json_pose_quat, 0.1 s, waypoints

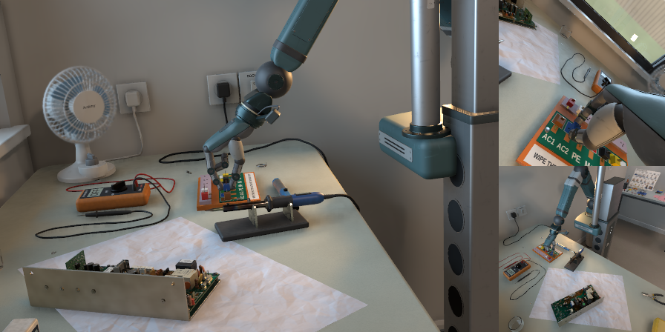R 82 551 37, -5 3 -100, 15 99 3, 2, tips 15 33 124, 18 55 125, 6 45 63. Base. Camera -1140 653 417, 95 -12 -27, -15 -98 -9
{"arm": {"position": [0.082, 0.551, 0.037], "rotation": [0.028, -0.073, -0.997, -0.015], "gripper": 0.002, "thumb": [0.015, 0.033, 0.124], "index": [0.018, 0.055, 0.125], "middle": [0.006, 0.045, 0.063]}, "base": [0.000, 0.000, 0.000]}

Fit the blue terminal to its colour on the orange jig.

{"arm": {"position": [0.082, 0.551, 0.035], "gripper": 0.000, "thumb": [0.019, 0.048, 0.119], "index": [0.019, 0.040, 0.119]}}
